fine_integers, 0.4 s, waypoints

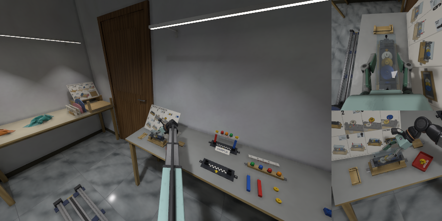R 596 -676 113, 77 -1 -64, -1 -100 0, 53. Camera 5 92 771, 49 -77 -40, -84 -54 0
59626,-67560,11283,28444,-139,13278,5310

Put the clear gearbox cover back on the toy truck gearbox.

59613,-67524,10261,28441,-126,13243,4327
